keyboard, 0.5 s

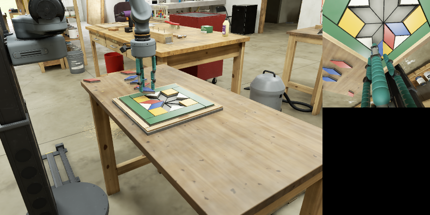R -84 377 1014, -1 100 0, 43 1 -90, 47. Base. Camera 451, -2 43 90, 100 4 0

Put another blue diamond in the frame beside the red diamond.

> d31 f12 s15 e2 x4
